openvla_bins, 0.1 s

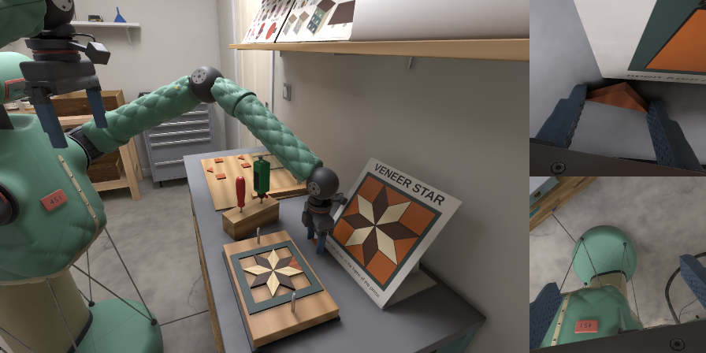R -345 -87 483, 0 89 45, -2 45 -89, 110. L 155 203 789, 0 89 46, 23 45 -86, 57. Camera 553, 0 -89 -45

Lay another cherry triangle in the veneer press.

128 128 128 128 128 128 255 123 128 127 128 128 128 122
